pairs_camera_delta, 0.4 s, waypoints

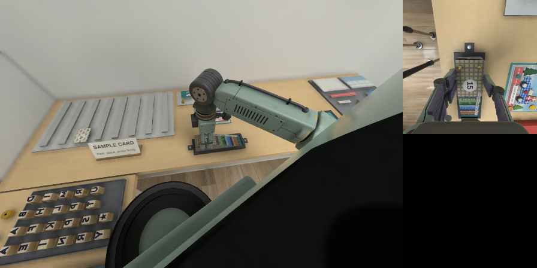R 13 18 547, 0 56 83, -14 -82 56, 55. Base. Head -33 55. Camera 1323, 0 -57 -82

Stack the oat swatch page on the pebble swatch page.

position x=+0 y=+1 z=+2 grip=+15 | base forward=+0 left=+0 turn_left=+0.0
